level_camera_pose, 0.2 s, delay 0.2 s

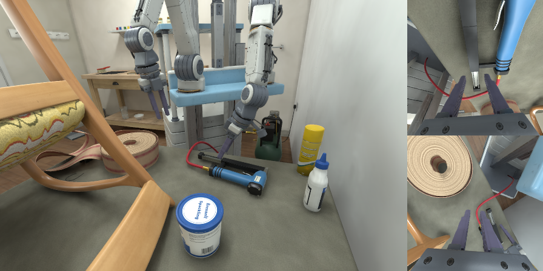R -156 208 661, 13 98 14, 81 -19 55, 23. L 62 357 630, -37 91 20, -48 0 -88, 44. Camera 417, -2 41 91, 100 4 0
R461552415513598514581481555023 L515589408463591520452500412044

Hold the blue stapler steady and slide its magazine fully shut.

R478575422523589538550455574003 L529594400477596513452500412044
